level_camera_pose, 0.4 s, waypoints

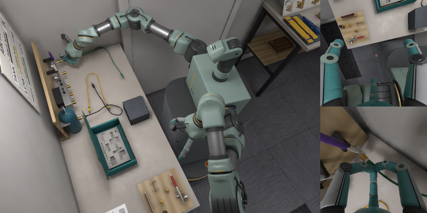R -483 1086 871, -63 78 -3, 67 56 49, 1, tips 0 -5 130, 9 5 134, -9 5 135. L 153 834 308, -16 99 -5, -66 -7 75, 142, tips 0 82 147, 71 -41 147, -71 -41 147. Base. Camera 1166, 5 88 47, 100 -6 0
R379771468437578497567556549001t500500500i500500500m500500500 L538708327484599495434493575142t500500500i500500500m500500500 B500500500

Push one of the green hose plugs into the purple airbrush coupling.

R377771466436577497566557550000t500505495i481490485m518489485 L538709327484599495434493575142
